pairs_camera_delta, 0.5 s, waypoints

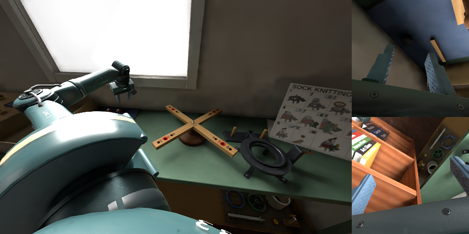R 449 97 -9, 0 81 59, -61 -47 64, 110. L -310 -110 699, -29 52 80, -76 39 -53, 47. Base. Head 52 36. Camera 479, 0 -81 -59

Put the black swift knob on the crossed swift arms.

R: position x=+0 y=+0 z=+0 | L: position x=-71 y=+26 z=+121
